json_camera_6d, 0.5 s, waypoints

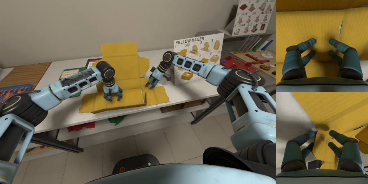R 83 -55 657, -45 61 65, -27 60 -75, 36, tips 18 -26 131, 19 26 131, -19 26 131, -19 -26 131. L -153 35 601, -1 62 79, -99 8 -7, 33, tips 18 25 131, 19 -24 130, -19 -26 131, -19 26 131. Base. Head -10 50. Camera 503, 0 -64 -77
{"right": {"position": [0.083, -0.055, 0.657], "rotation": [0.852, 0.514, 0.101, -0.273, 0.601, -0.751], "gripper": 0.036, "thumb": [0.018, -0.026, 0.131], "index": [0.019, 0.026, 0.131], "middle": [-0.019, 0.026, 0.131], "ring": [-0.019, -0.026, 0.131]}, "left": {"position": [-0.153, 0.035, 0.601], "rotation": [0.106, 0.783, -0.613, -0.994, 0.079, -0.071], "gripper": 0.033, "thumb": [0.018, 0.025, 0.131], "index": [0.019, -0.024, 0.130], "middle": [-0.019, -0.026, 0.131], "ring": [-0.019, 0.026, 0.131]}, "base": [0.000, 0.000, 0.000], "head": [-0.182, 0.878]}

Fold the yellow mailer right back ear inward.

{"right": {"position": [0.057, -0.011, 0.614], "rotation": [0.699, 0.668, -0.256, -0.623, 0.393, -0.677], "gripper": 0.036, "thumb": [0.019, -0.026, 0.131], "index": [0.019, 0.026, 0.131], "middle": [-0.019, 0.026, 0.131], "ring": [-0.019, -0.026, 0.131]}, "left": {"position": [-0.154, 0.044, 0.610], "rotation": [0.108, 0.788, -0.607, -0.994, 0.085, -0.067], "gripper": 0.034, "thumb": [0.019, 0.027, 0.132], "index": [0.019, -0.024, 0.132], "middle": [-0.019, -0.026, 0.131], "ring": [-0.019, 0.026, 0.131]}, "base": [0.000, 0.000, 0.000], "head": [-0.181, 0.879]}
